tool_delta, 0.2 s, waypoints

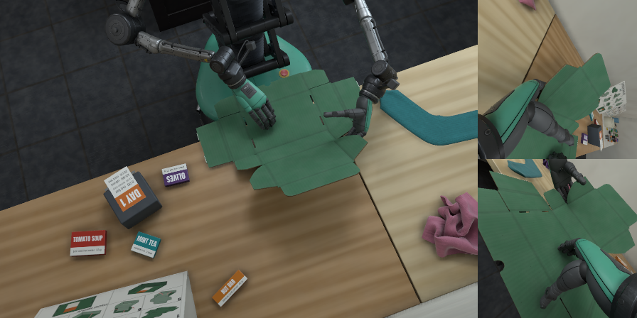R -14 1367 665, 6 100 -8, 75 -9 -66, 96, tips 15 -16 121, 21 106 124, 4 108 125, -13 107 122, -28 104 102. L 201 1267 539, -93 4 -38, -33 -56 76, 96, tips 15 12 123, 21 -107 124, 4 -107 125, -13 -107 122, -28 -104 102. Base. Camera 2180, -5 94 35, 100 5 0

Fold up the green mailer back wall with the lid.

R500498509509504500500t499503502i500500500m501502501r500500500l500500500 L499534499504489517500i500501500m500499500 B500500500
